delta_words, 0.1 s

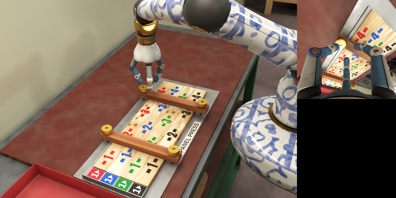R -21 622 976, 0 100 0, 92 0 -40, 43, tips 0 -29 147, 26 14 146, -25 15 147. Base. Camera 722, -2 58 81, 100 3 0

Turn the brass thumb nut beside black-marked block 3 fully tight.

R right 31 near 15 ccw 25 close 1t500500500i500500500m500500500 B500500500
